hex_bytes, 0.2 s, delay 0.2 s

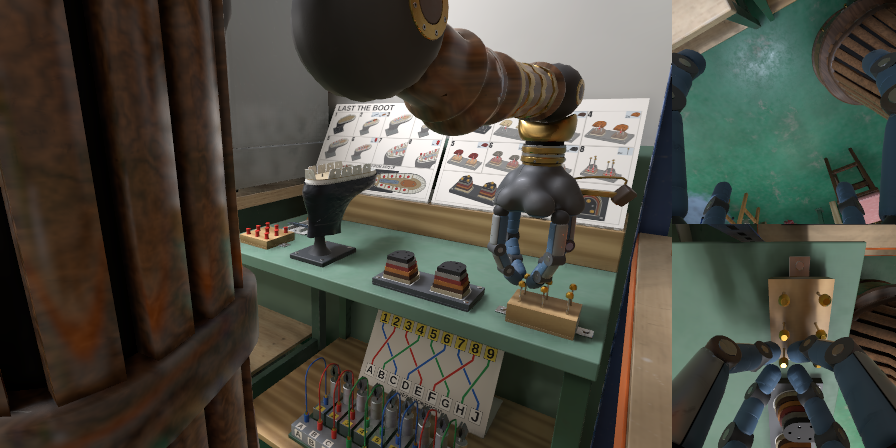R 314 252 604, 1 100 0, -99 1 -13, 18, tips 0 -19 179, 18 0 179, 0 19 179, -19 0 179. L -452 44 813, 0 100 0, 95 0 -30, 195, tips 0 110 179, 110 0 179, 0 -110 179, -110 0 179. Base. Camera 321, 0 27 96, 100 0 0

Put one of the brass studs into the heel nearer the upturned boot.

800800800800800800FB28008208017ED8008038007DA803818800804800800800800800800000800800800800800800800800800800800800800800800
